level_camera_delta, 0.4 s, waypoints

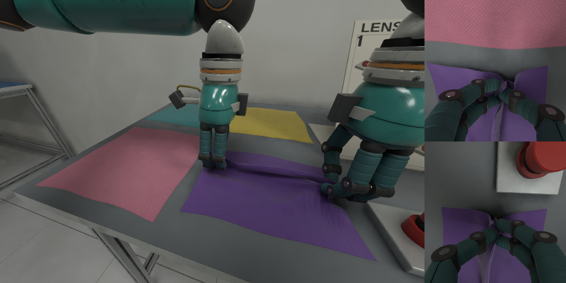R 188 173 153, 0 100 -1, -20 -1 -98, 0, tips 0 -7 143, 12 9 146, -12 7 144. L 10 184 218, -1 100 -4, 30 4 95, 0, tips 0 12 143, 12 -1 143, -12 1 145. Base. Head 20 32. Camera 209, 0 53 85, 100 0 0

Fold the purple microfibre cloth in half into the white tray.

R500500500t500509496i500490496m500493497 L502506504500500500500t500491496i500503499m500508496 B500500500 E499500
